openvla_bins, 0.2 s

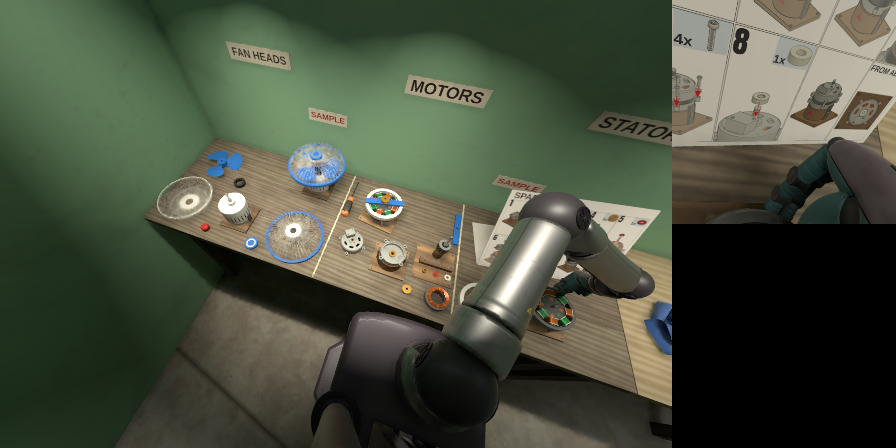R 729 222 810, -21 66 72, 72 -39 57, 4, tips 13 34 125, 24 52 126, 7 55 126, -10 43 56, -22 42 51. Base. Camera 874, 0 -52 -85

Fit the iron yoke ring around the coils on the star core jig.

127 128 128 128 128 128 23 127 116 131 129 135 130 129 135 130 128 128 128 128 128 128 128 128 128
